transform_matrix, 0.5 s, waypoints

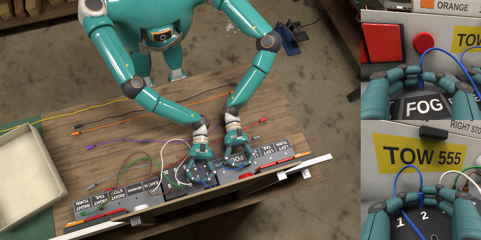R 769 -21 69, 95 -32 -1, -31 -95 8, 4, tips 0 -11 129, 12 10 130, -12 11 131. L 759 147 72, 99 -16 3, -16 -99 -5, 3, tips 0 11 129, 12 -8 130, -12 -11 130. Base. Camera 879 -145 1110, -33 11 -94, 29 96 1
right matrix: 0.032 -0.315 0.949 0.769 0.075 -0.946 -0.316 -0.021 0.997 0.081 -0.007 0.069; gripper: 0.004; thumb: 0.000 -0.011 0.129; index: 0.012 0.010 0.130; middle: -0.012 0.011 0.131
left matrix: -0.038 -0.163 0.986 0.759 -0.043 -0.985 -0.164 0.147 0.998 -0.049 0.031 0.072; gripper: 0.003; thumb: 0.000 0.011 0.129; index: 0.012 -0.008 0.130; middle: -0.012 -0.011 0.130
base: 0.000 0.000 0.000

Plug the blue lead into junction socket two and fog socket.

right matrix: 0.077 -0.312 0.947 0.768 0.058 -0.947 -0.317 -0.020 0.995 0.079 -0.054 0.049; gripper: 0.000; thumb: 0.000 0.007 0.116; index: 0.012 -0.006 0.121; middle: -0.012 -0.007 0.120
left matrix: -0.006 -0.163 0.987 0.759 -0.047 -0.986 -0.163 0.146 0.999 -0.047 -0.001 0.051; gripper: 0.000; thumb: 0.000 -0.008 0.116; index: 0.012 0.006 0.121; middle: -0.012 0.006 0.120
